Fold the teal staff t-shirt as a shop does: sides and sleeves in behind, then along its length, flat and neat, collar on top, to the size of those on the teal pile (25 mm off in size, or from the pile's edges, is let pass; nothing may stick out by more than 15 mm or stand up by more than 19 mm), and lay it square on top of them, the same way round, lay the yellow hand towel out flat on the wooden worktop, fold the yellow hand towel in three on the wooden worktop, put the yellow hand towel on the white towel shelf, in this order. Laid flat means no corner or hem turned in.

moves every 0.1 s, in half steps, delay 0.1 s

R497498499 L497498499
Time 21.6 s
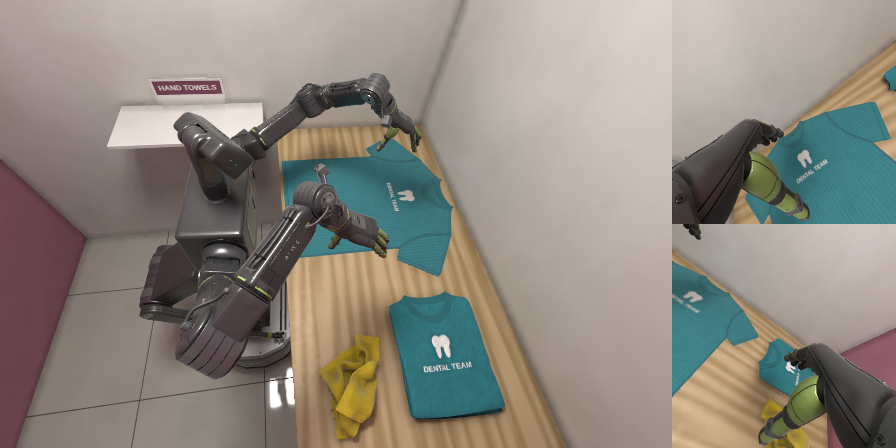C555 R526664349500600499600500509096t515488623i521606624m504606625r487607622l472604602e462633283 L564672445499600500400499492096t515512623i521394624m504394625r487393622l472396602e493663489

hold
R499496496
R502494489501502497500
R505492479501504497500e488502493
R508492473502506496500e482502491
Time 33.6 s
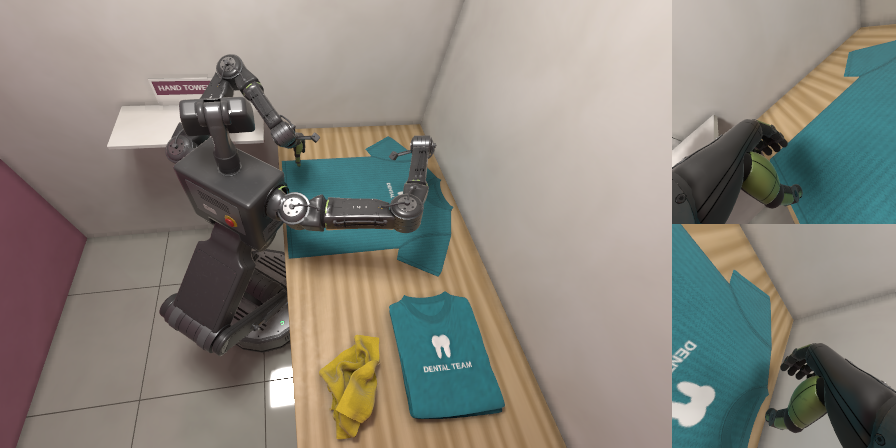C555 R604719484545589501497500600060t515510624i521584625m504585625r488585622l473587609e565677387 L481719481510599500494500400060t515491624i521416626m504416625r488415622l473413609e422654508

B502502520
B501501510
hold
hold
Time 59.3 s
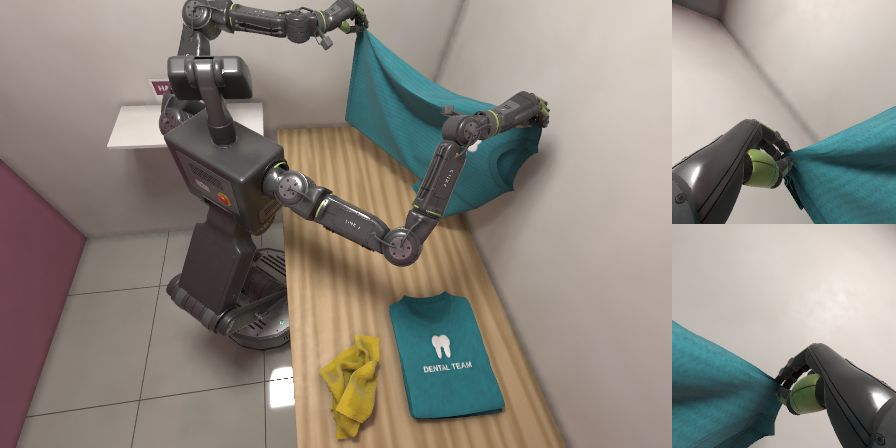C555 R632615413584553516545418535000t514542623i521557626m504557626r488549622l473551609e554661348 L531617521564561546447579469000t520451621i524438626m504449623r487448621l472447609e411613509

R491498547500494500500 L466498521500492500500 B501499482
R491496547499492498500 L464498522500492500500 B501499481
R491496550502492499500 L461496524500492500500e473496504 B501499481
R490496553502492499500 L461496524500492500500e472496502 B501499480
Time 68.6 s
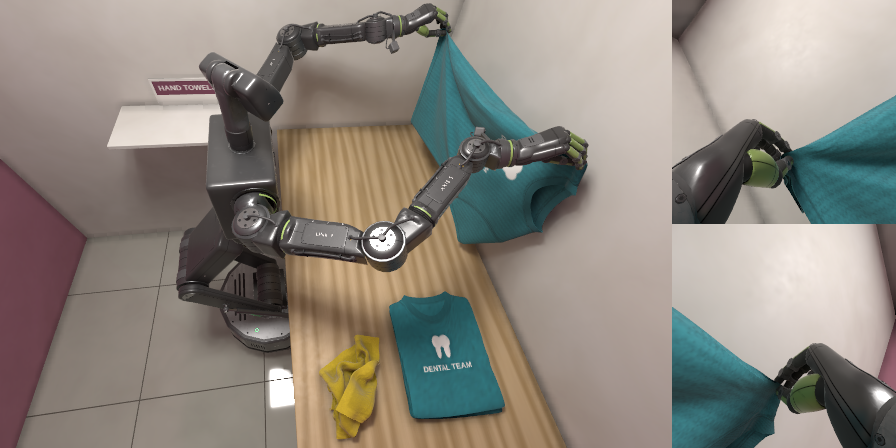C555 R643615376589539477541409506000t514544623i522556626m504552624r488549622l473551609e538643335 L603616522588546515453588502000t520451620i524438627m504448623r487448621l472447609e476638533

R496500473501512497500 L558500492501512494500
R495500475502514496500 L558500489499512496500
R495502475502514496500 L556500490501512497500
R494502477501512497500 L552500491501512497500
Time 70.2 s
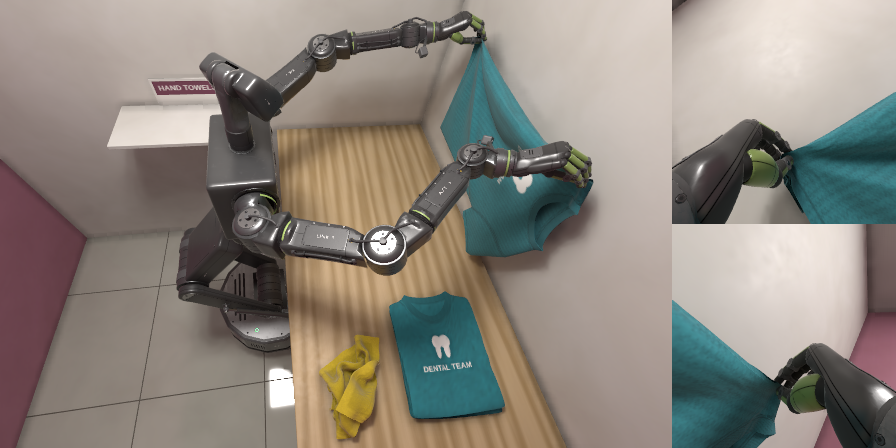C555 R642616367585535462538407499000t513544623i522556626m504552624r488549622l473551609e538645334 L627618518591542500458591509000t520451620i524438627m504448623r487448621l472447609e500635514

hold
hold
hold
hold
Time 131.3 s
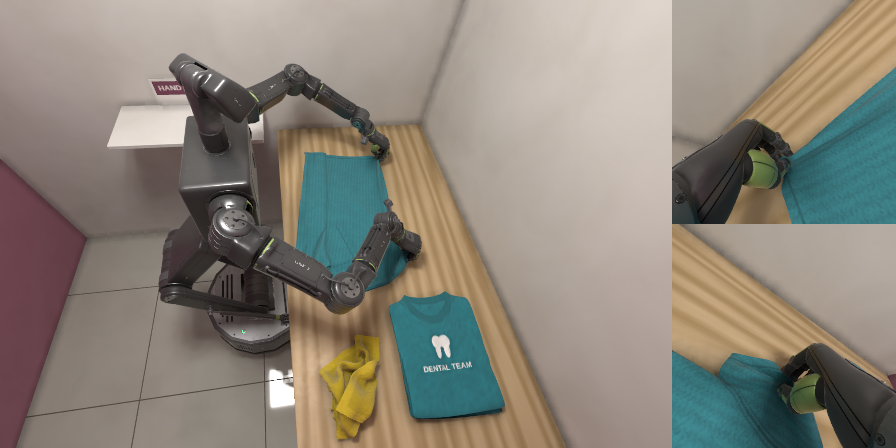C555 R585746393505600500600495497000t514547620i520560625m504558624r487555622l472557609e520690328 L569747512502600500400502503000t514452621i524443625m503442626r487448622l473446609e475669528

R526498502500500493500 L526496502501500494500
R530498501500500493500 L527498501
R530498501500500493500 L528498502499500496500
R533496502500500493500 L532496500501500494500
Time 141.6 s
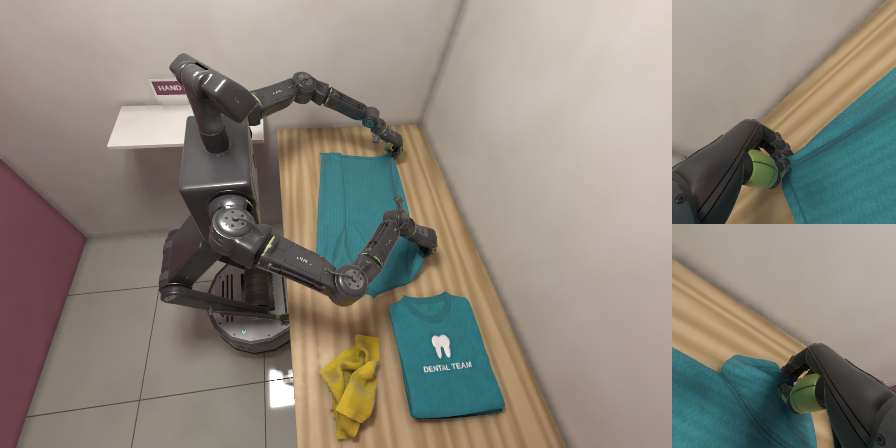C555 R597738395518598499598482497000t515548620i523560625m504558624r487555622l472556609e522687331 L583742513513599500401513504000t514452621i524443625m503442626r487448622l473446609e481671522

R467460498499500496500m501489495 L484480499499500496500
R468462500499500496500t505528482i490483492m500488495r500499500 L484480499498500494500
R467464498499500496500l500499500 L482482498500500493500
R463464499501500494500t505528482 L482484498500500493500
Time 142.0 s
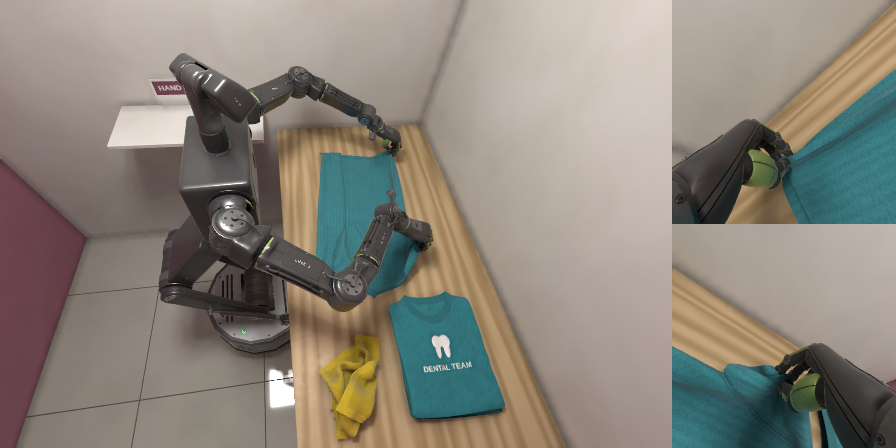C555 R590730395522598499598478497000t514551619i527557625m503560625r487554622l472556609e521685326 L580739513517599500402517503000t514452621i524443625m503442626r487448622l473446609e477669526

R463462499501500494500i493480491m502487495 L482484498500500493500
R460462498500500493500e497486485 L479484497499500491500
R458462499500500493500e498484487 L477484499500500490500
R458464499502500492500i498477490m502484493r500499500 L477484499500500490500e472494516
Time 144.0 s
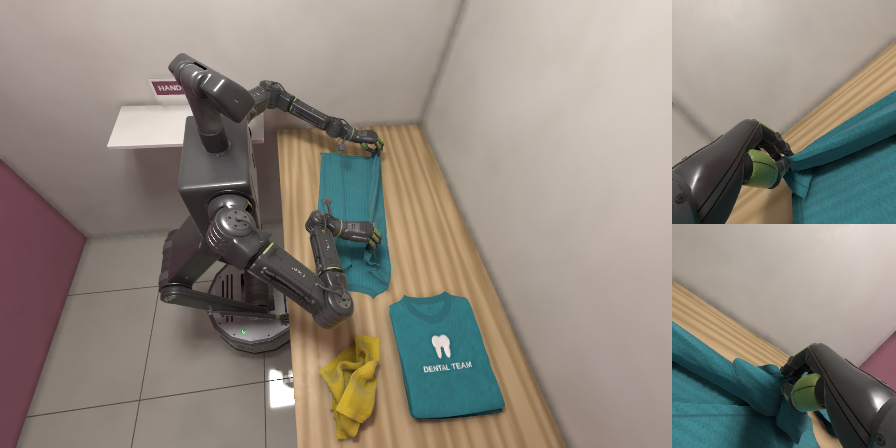C555 R550735395555584499584445497000t510552619i522559625m502562627r487553622l472554609e513699321 L564742514554584499416554503000t514451620i524443625m503442626r487448622l473447609e447692535

R479530497e495516506 L493510497500500493500
R483522497501500497500e495512503 L494508499
R489514498 L496506498501500497500
R493506497
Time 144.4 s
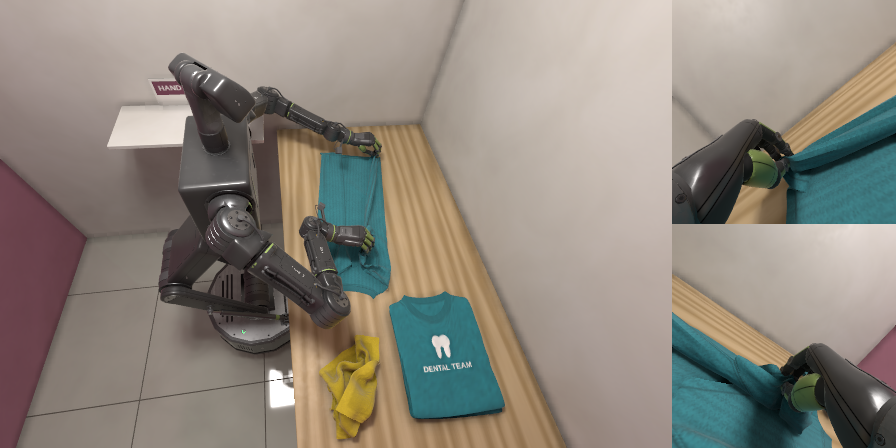C555 R546740395557582499582443497000t510552619i522559625m502562627r487553622l472554609e512701322 L563744514557582499418557503000t514451620i524443625m503442626r487448622l473447609e445697533

hold
hold
R499498498
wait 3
L497498499
R496498498
R493500497 L494498499
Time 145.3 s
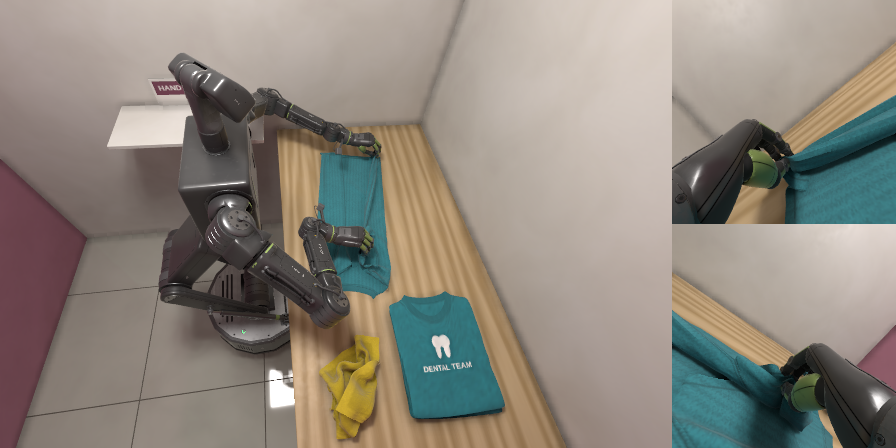C555 R546741395557582499582443497000t510552619i522559625m502562627r487553622l472554609e512702322 L563745514557582499418557503000t514451620i524443625m503442626r487448622l473447609e445697533

R491500497 L493496497
R489500498 L491498497
R484502499 L489498498
R482502498 L487500499
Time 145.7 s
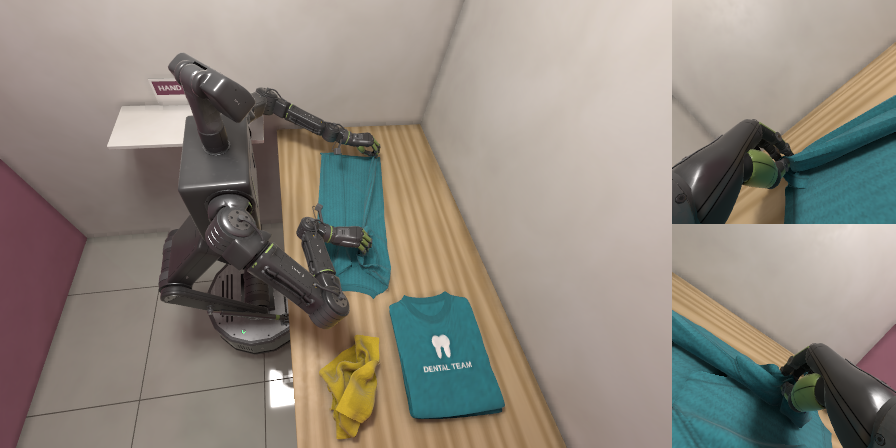C555 R544741395557582499582443497000t510552619i522559625m502562627r487553622l472554609e511703323 L561745513557582499418557503000t514451620i524443625m503442626r487448622l473447609e443698534

R484502499 L487500499
R487502499 L490498500
R489500498 L493498500
Rt510527483i498477489 L494498499t507470481i496521490l500499500
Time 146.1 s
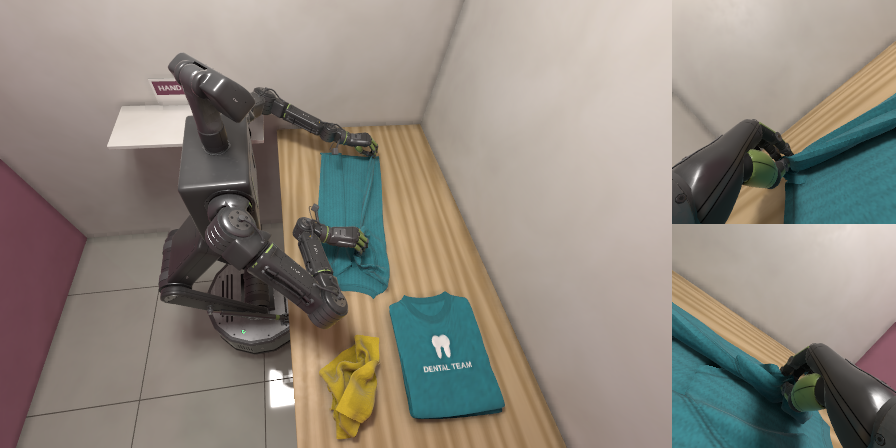C555 R541742395557582499582443497000t510552619i522559625m502562627r487553622l472554609e510704323 L559745514557582499418557503000t514451620i524443625m503442626r487448622l473447609e442698534

R496500498t508516491i498484493m502489494r500504500l500504500 Lt505481490i496514494m501508496r500496500l499495501
Rt506492502i499499498m502500497r500511500l500509500 L498498497t503505500i498499498m501497498r500488500l499490501
Rt505475505i501509500m502507498r500516500l499514500 Lt503523504i499489500m501490500r500483500l500487501
Rt505471505i499511500m502508498l500513500 Lt503527504i499488500m501489499r500488500l501487500
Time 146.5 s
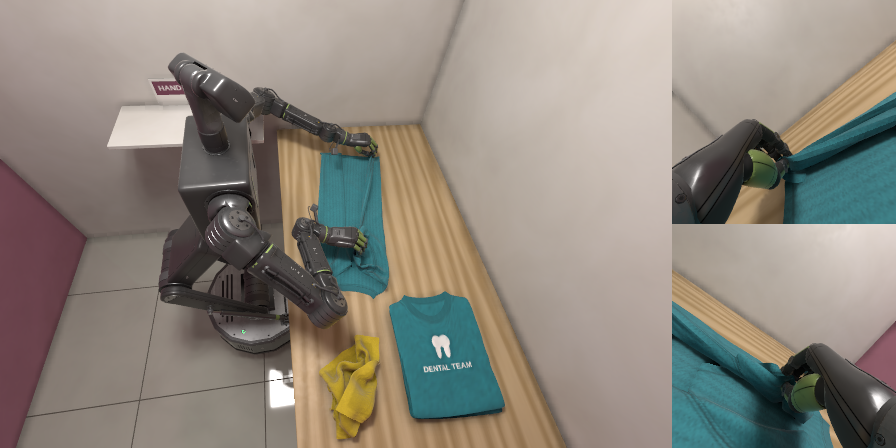C555 R541742395557582499582443497002t513545621i521561625m503563625r487562622l472562609e510704323 L559745513557582499418557503002t514456621i521440624m504438625r487438622l472438610e441698534

Rt504472504i500511501r500508500 Lt502525503i499488501r500492500l500490499
Rt501489501i500505500m500503500l501505500 Lt500510501i500495501m500496500l500495499
Rt500499500i500501500 Lt500501500i500499500m500500501
R499498498502500499500i500499500
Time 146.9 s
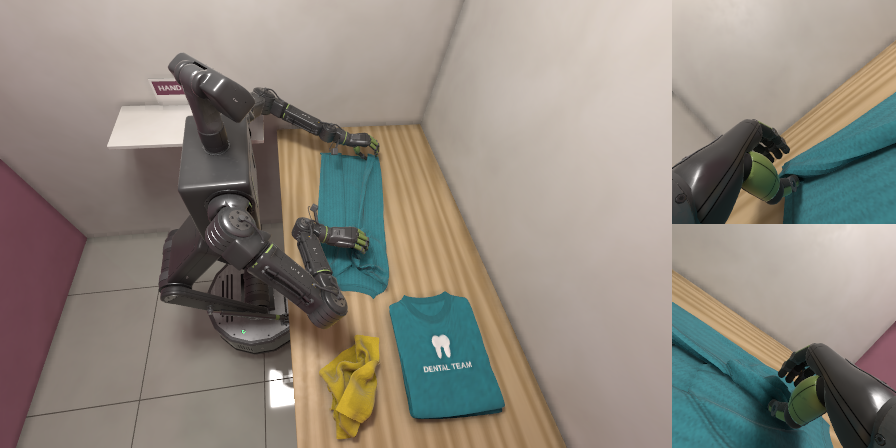C555 R541742395557582499582443497034t516521624i521570625m504570625r487570622l472571610e510704323 L559745513557582499418557503033t515478624i521429625m504430625r487430622l472429609e441698534

Li500501500m500501500
R498498497
hold
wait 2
R496494498499500503500t500497500i500503500m500502500r500503500l500503500 L492496498501500502500t499503500i500497500m500497500r500497500l500496500
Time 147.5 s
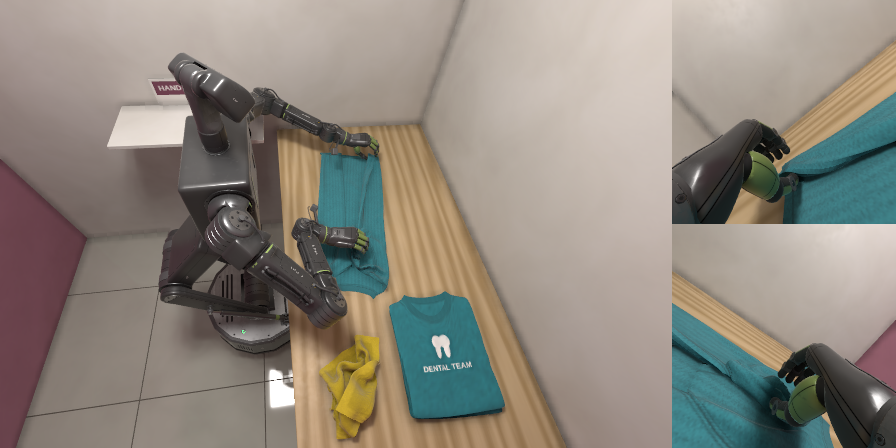C555 R540742395557582499582443497031t515524624i521570625m504570625r487570622l472572610e510704323 L559745513557582499418557503031t515476624i521430625m504431625r487430622l472429609e441698534

R494490499499500506500 L482496498501500504500
R493486497500500510500 L472494498501500509500
R492482498500500514500 L467492498501500512500t500501500
R489478498501500516500e509484496 L463490499500500514500
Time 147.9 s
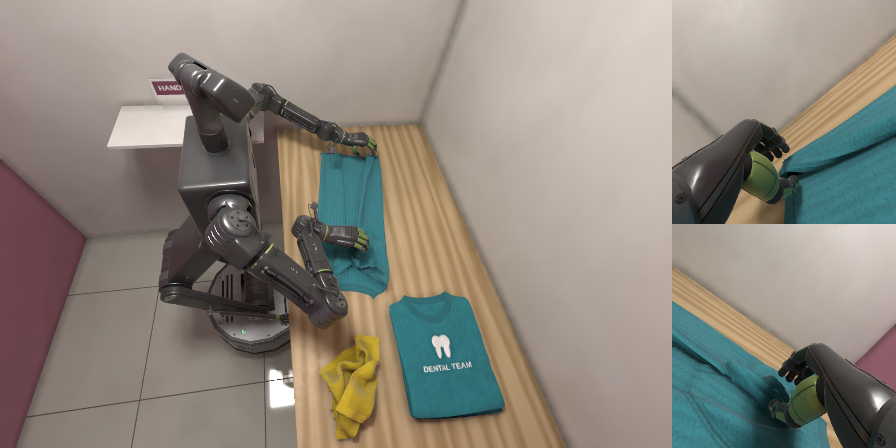C555 R539739395549587499587451497036t515521624i521573625m504572625r487573622l472575610e511703322 L553745513551586500414551503036t515479624i521427625m504428625r487427622l472425609e439692537

R489474498501500519500t500496500i500504500m500505500r500504500l500505500 L460488498500500517500t500505500i500496500m500495500r500495500l500496500
R489472498500500524500 L464484500499500520500
R492470498499500527500 L468480503499500523500t500504500
R494470499500500529500 L471474503500498524500
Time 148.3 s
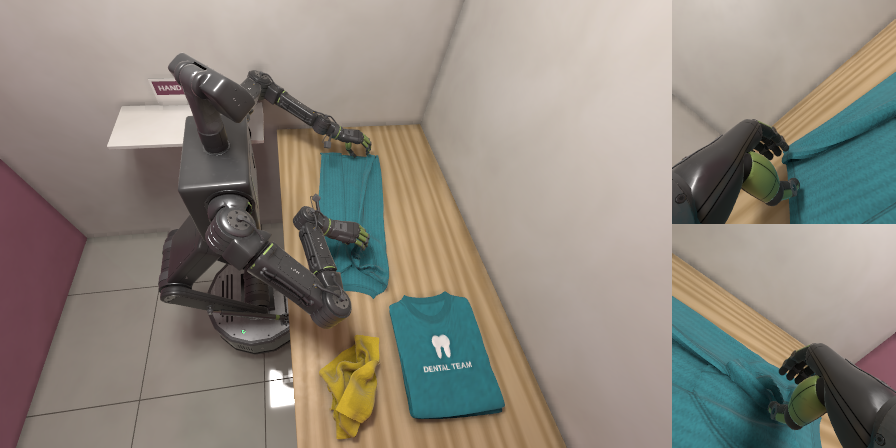C555 R536735395535594499594465497044t515518624i521576625m504576625r487577622l472579610e513699322 L546742514540592500408540503044t515483624i521424625m504423625r487423622l472421609e437681540

R494468499500498529500 L472466505501498526500e503448508
R494466499500498529500 L476458507501500526500
R494466499499500527500 L478452507501500526500
R494470499500500524500 L485454506500500524500
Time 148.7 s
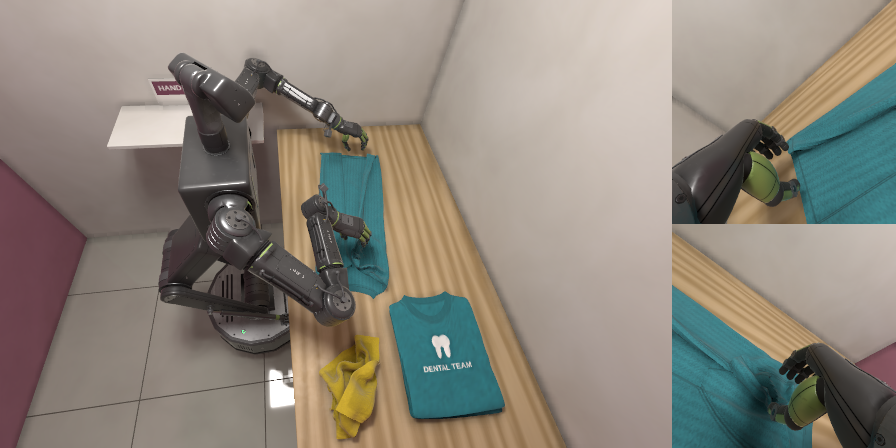C555 R534727396511599499599489498044t515517624i521576625m504577625r487577622l472579610e515694321 L539733516519598501402519502045t515483624i521423625m504423625r487422622l472421609e437672542

R496474501500500522500e511480502 L489456505499500520500
R497478499501500516500e508482502 L492464503500500514500
R499484498501500512500e506488501 L495474503500500510500
R498492497 L498484501
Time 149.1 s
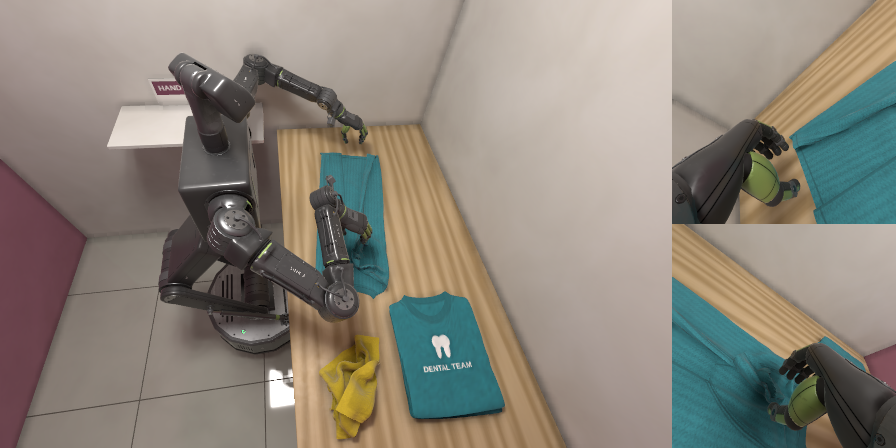C555 R534723396501600500600499498044t515517624i521576625m504577625r487577622l472579610e517691322 L538727517510600500400510502045t515483624i521423625m504423625r487422622l472421609e437669542

hold
hold
R499498498
Rt500494500i500506500m500506500r500506500l500505500 L498498497
R502498499501500502500t500482500i500518500m500518500r500517500l500516497
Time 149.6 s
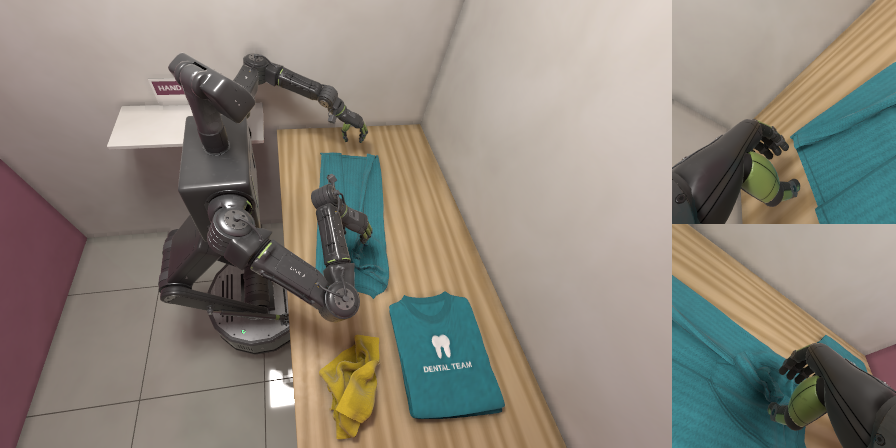C555 R533723396500600500600500498046t515517624i521577625m504578625r487578622l472580610e517691322 L538726517509600500400509502045t515483624i521423625m504423625r487422622l472421609e437669542

R506498498502502503500t500474500i500525500m500526501r501526500l500524493
R509498496502504506500t500476499i500520499m500523500
R511500495502506506500
R513500498503508508500i500505498r500506499
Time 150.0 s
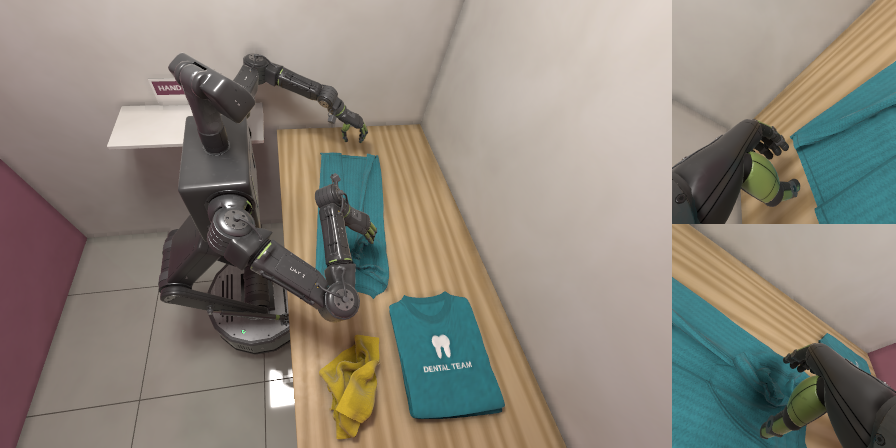C555 R535723396496600501600504495096t515489623i521600626m504605626r488603622l472603603e517690321 L538726517509600500400509502045t515483624i521423625m504423625r487422622l472421609e437669542

R513500498504510509500
R515500497505510511500i500506498e502492499
R515502497503508512500e503486498
R515502497502508511500e504486499
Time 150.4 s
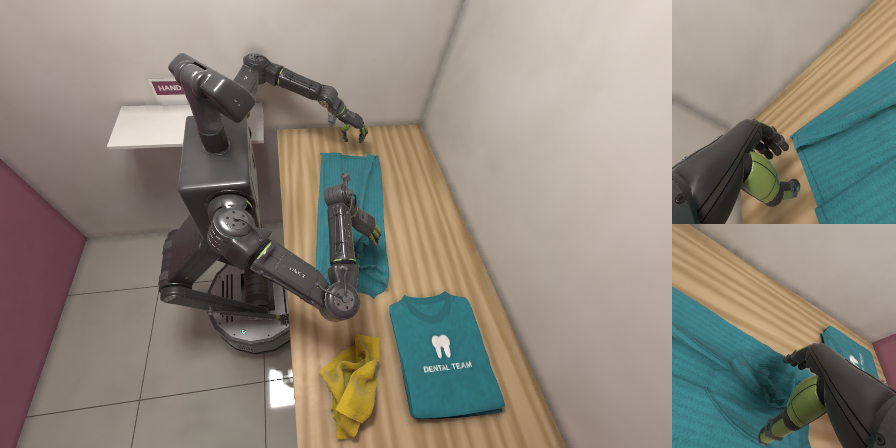C555 R539724396488599504599512489096t515488623i521602625m504606625r488606621l472603603e517689321 L538726517509600500400509502045t515483624i521423625m504423625r487422622l472421609e437669542

R512502497504510509500e504488499
R511502498504510509500e504492502
R511502498502508511500
R511502498504508509500
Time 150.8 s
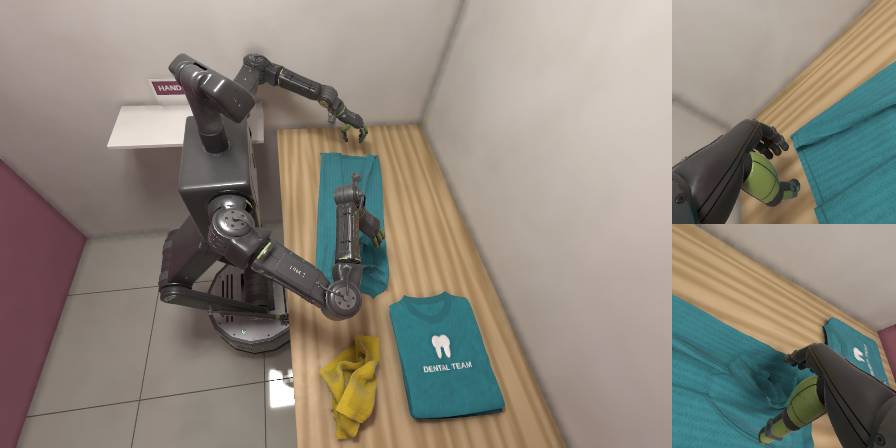C555 R541725396480598508596522482096t515488623i521603625m504606625r488606621l472603603e518687322 L538726517509600500400509502045t515483624i521423625m504423625r487422622l472421609e437669542

R508504497504510509500
R507506495502510511500
R505506497503508512500
R505504497505508511500
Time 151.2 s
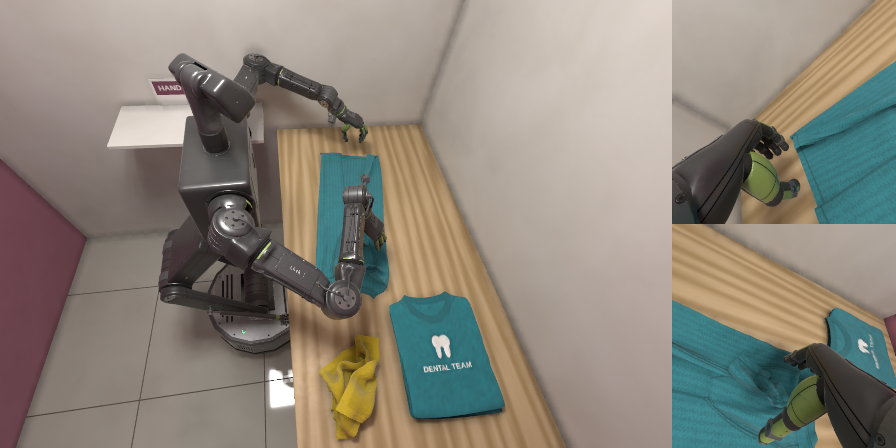C555 R543726396473596512593529476096t515488623i521603625m504606625r488606621l472603603e518688322 L538727517509600500400509502045t515483624i521423625m504423625r487422622l472421609e437669542

R503504498504508509500
R501508497502506506500
R498512497
R496516498500502500500
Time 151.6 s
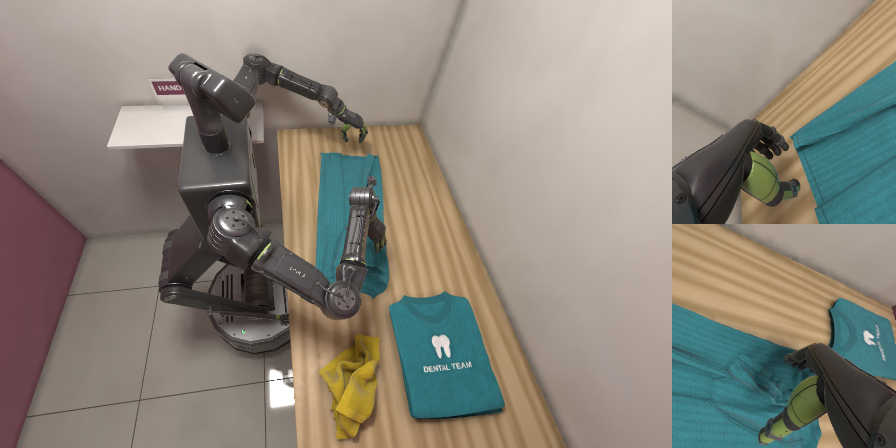C555 R543728396469594515590534473096t515488623i521603625m504606625r488606621l472603603e517689322 L538727517509600500400509502045t515483624i521423625m504423625r487422622l472421609e437669542

R497520499
R499524498
R499528498
R496532498
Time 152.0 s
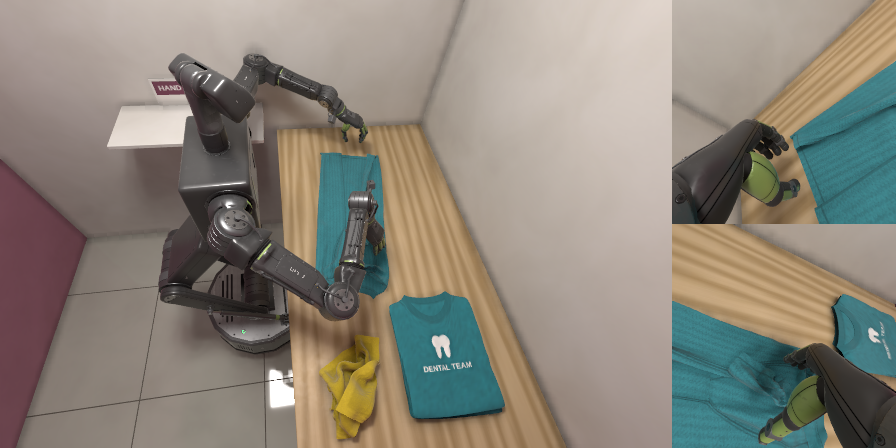C555 R543734396469594515590534472096t515488623i521603625m504606625r488606621l472603603e516692322 L538727517509600500400509502045t515483624i521423625m504423625r487422622l472421609e437669542

R496534498
R498530497
R498526497
R497520499
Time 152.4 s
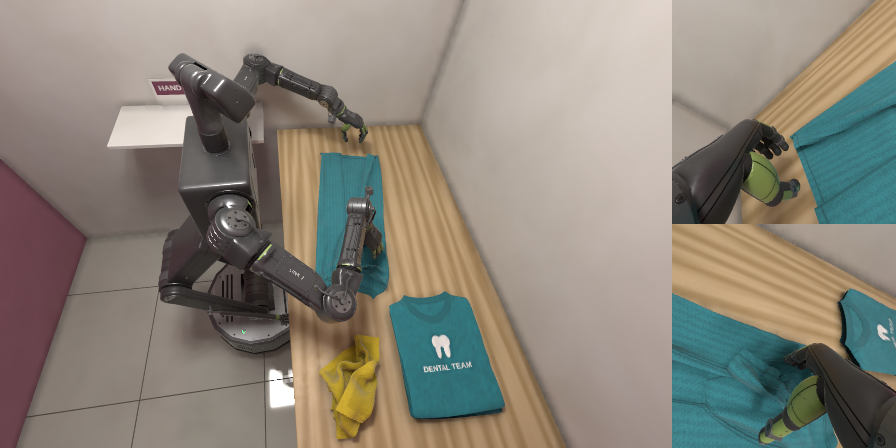C555 R543741396469594515590534472096t515488623i521603625m504606625r488606621l472603603e515695322 L538726517509600500400509502045t515483624i521423625m504423625r487422622l472421609e437669542

R497514499
hold
hold
hold
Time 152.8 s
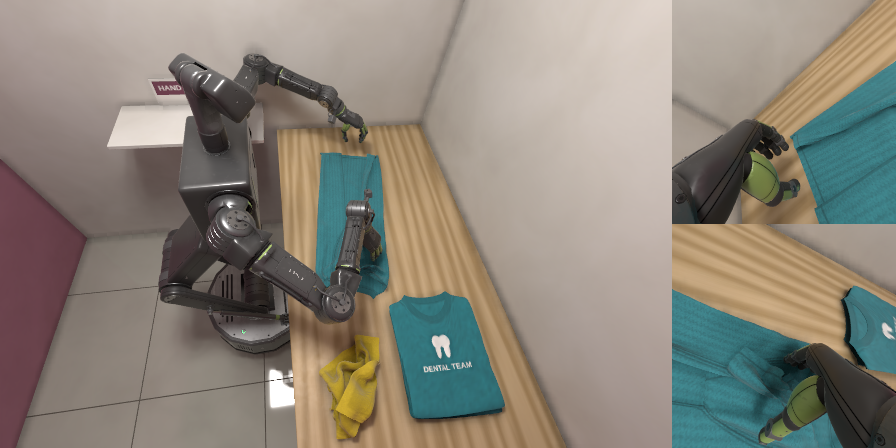C555 R543743396469594515590534472096t515488623i521603625m504606625r488606621l472603603e514696322 L538727517509600500400509502045t515483624i521423625m504423625r487422622l472421609e437669542

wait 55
R494500499
R490500500
R487498502
R482498502
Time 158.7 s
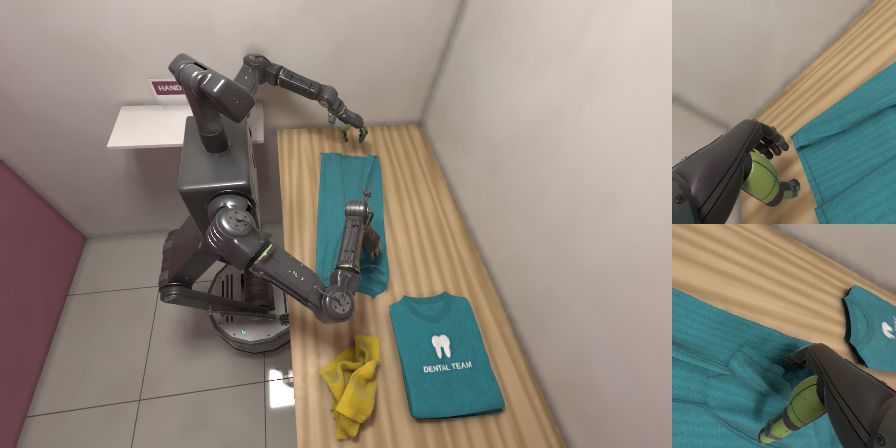C555 R541743396469594515590534472096t515488623i521603625m504606625r488606621l472603603e514696322 L538727517509600500400509502045t515483624i521423625m504423625r487422622l472421609e437669542

R479498505
R476498504
R475498505
R475500505
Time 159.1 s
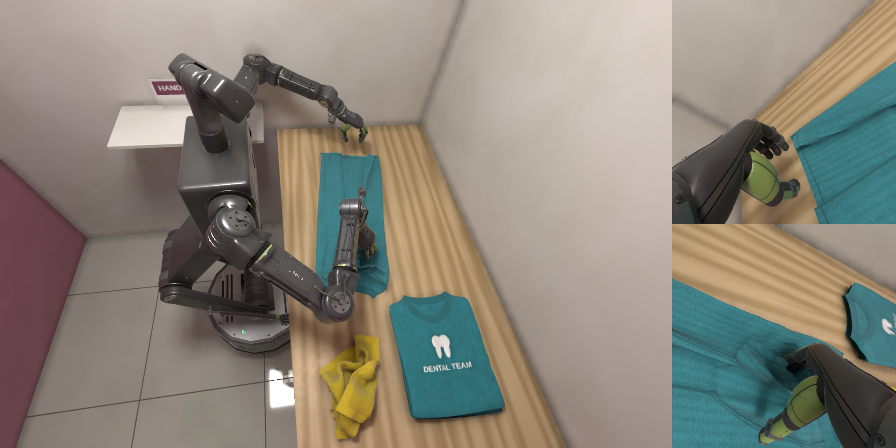C555 R536743398469594515590534472096t515488623i521603625m504606625r488606621l472603603e514698322 L538726517509600500400509502045t515483624i521423625m504423625r487422622l472421609e437669542

R476500504
R476498504e501500502
R475498505e503498501
R475498505
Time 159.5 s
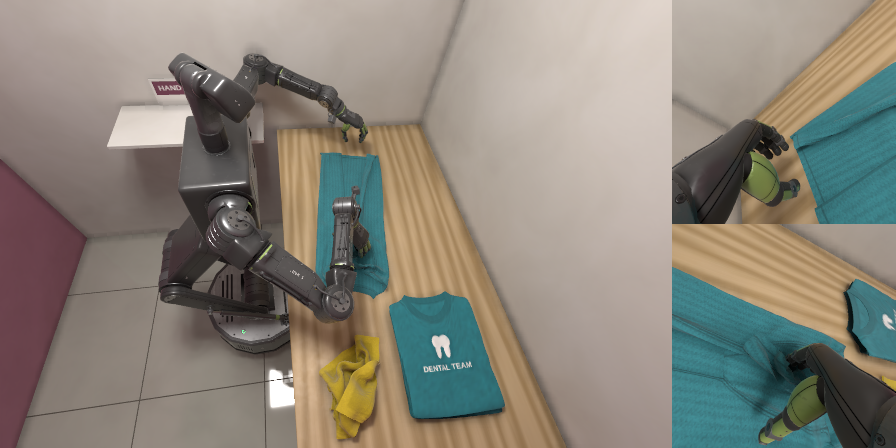C555 R531743399469594515590534472096t515488623i521603625m504606625r488606621l472603603e514698323 L538726517509600500400509502045t515483624i521423625m504423625r487422622l472421609e437669542

R475498505
R476498504
R475498505
R475498505
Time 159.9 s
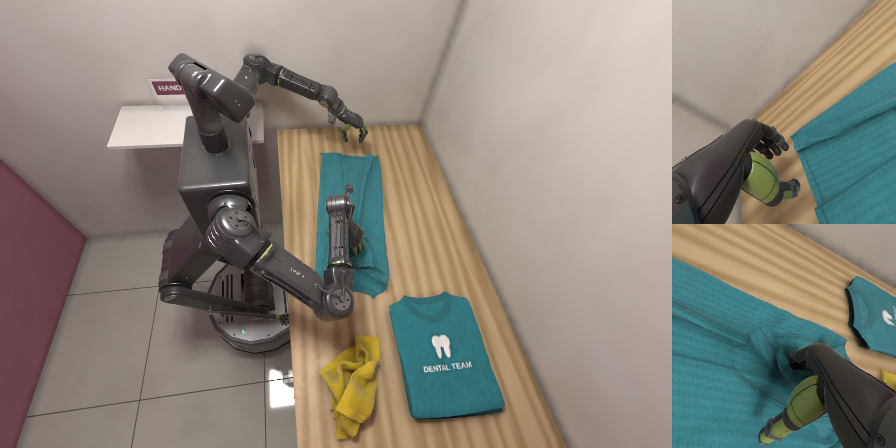C555 R526743401469594515590534472096t515488623i521603625m504606625r488606621l472603603e514699325 L538727517509600500400509502045t515483624i521423625m504423625r487422622l472421609e437669542

R478498503
R482500502
R487500502
R488498501
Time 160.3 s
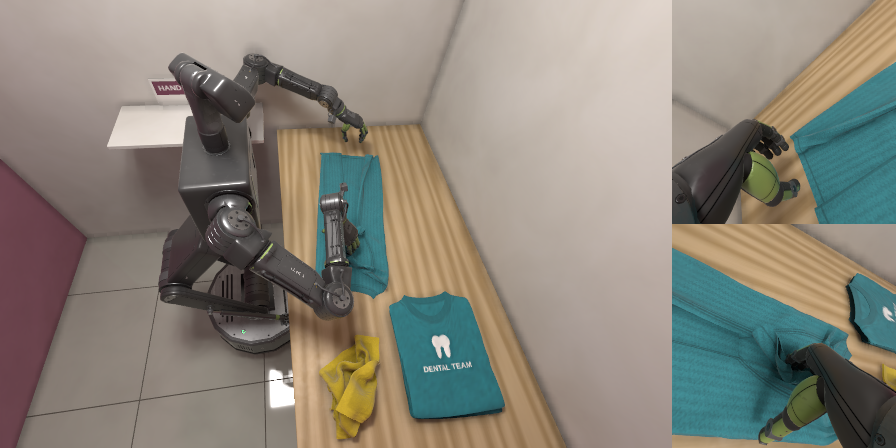C555 R522743402469594515590534472096t515488623i521603625m504606625r488606621l472603603e514701326 L538727517509600500400509502045t515483624i521423625m504423625r487422622l472421609e437669542

hold
hold
hold
hold
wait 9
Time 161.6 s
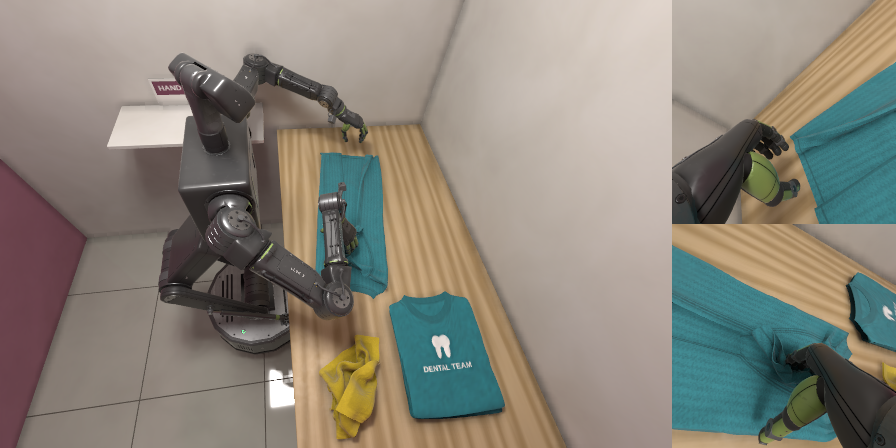C555 R522743402469594515590534472096t515488623i521603625m504606625r488606621l472603603e514701326 L538727517509600500400509502045t515483624i521423625m504423625r487422622l472421609e437669542

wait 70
R496498501
R491498501
R487500502e504496502
R483500504e507492503
R479498505503500501500e506492505
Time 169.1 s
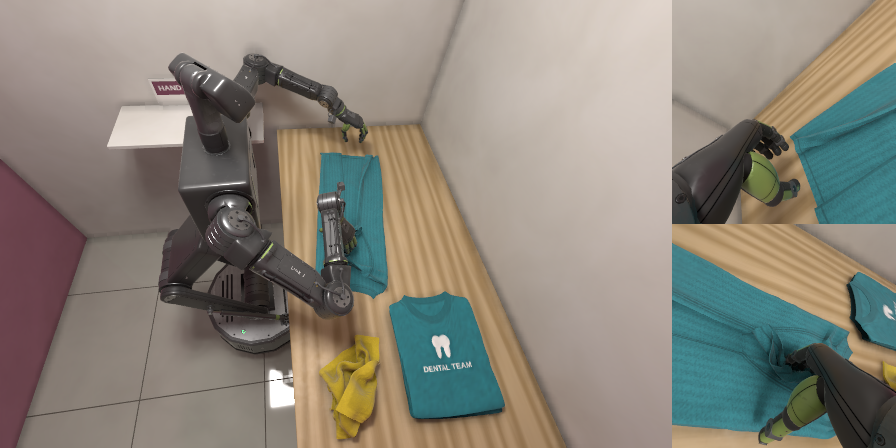C555 R520743403469594515590534472096t515488623i521603625m504606625r488607621l472603603e515700327 L538726517509600500400509502045t515483624i521423625m504423625r487422622l472421609e437669542

R477498506e507492507
R476500504e507492507
R476498504e508492512
R475498502e508492512
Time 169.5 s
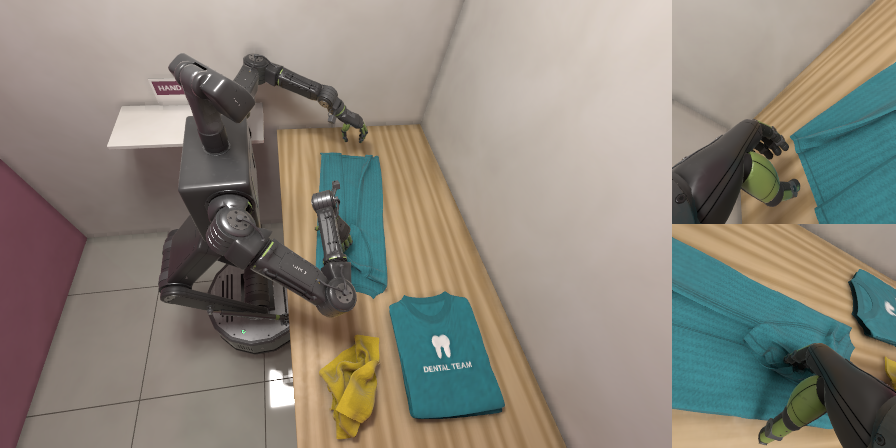C555 R515743405469594516590534473096t515488623i521603625m504606625r488607621l472603603e516699329 L538726517509600500400509502045t515483624i521423625m504423625r487422622l472421609e437669542

R475498502e508492512
R475498502e507492510
R477500501500498500500e507492510
R477500501e508490509
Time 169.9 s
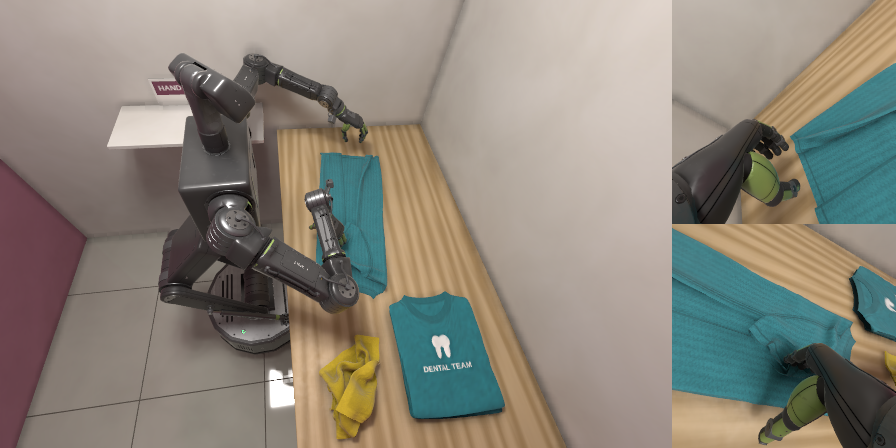C555 R510743406469594516590534473096t515488623i521603625m504606625r488607621l472603603e518697331 L538726517509600500400509502045t515483624i521423625m504423625r487422622l472421609e437669542

R476498500500498500500e508490512
R474498501e508492512
R476498500501498502500e507490510
R477498499499496503500e507490510
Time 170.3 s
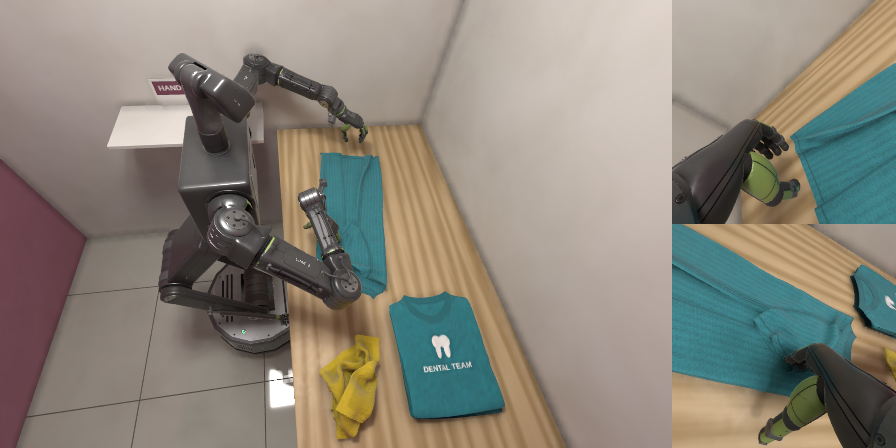C555 R504743406469594515590534474096t515488623i521603625m504606625r488607621l472603603e520695333 L538727517509600500400509502045t515483624i521423625m504423625r487422622l472421609e437669542

R482498498e507490510
R486498497e507488507
R489498498e507486507
hold
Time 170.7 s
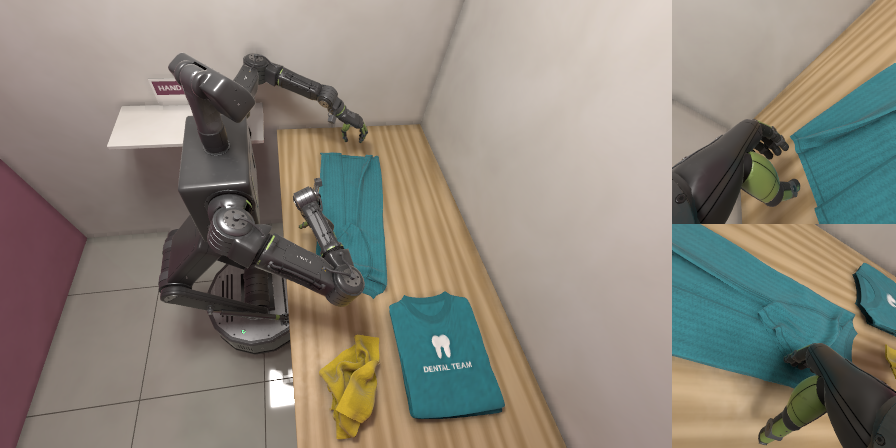C555 R501743406468594515590535475096t515488623i521603625m504606625r488607621l472603603e521692335 L538727517509600500400509502045t515483624i521423625m504423625r487422622l472421609e437669542

hold
hold
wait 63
L501496494501502502500t500509500i500491500m500491500r500491500l500491500
R499496498 L502496489501506504500t500521500i500479500m500479500r500482500l501483498
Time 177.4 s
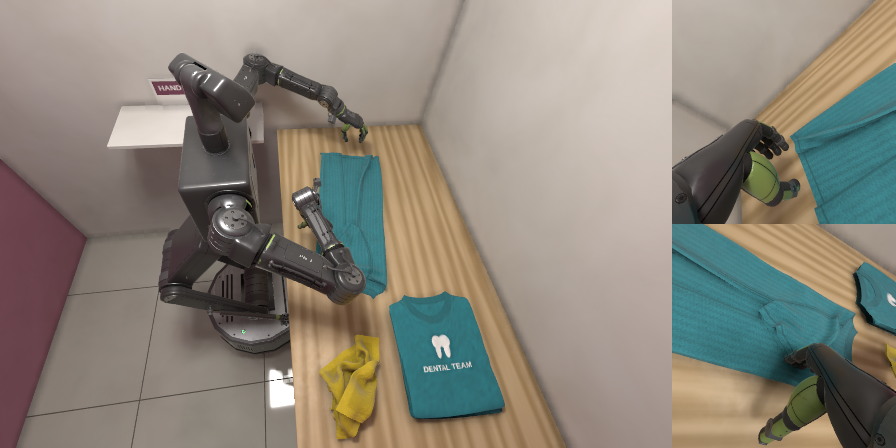C555 R501743406468594515590535475096t515488623i521603625m504606625r488607621l472603603e521692335 L538727517509600500400509502045t515483624i521423625m504423625r487422622l472421609e438669542

L506496484502510506500t500528499i500472499m500474501r500473500l500478494
R499494498 L508498480503514505500m500479499r500479499
R499492498e505488504 L510498476503516508500m500489499r500488499l500491495
R499492498e508482504 L511498473504518509500
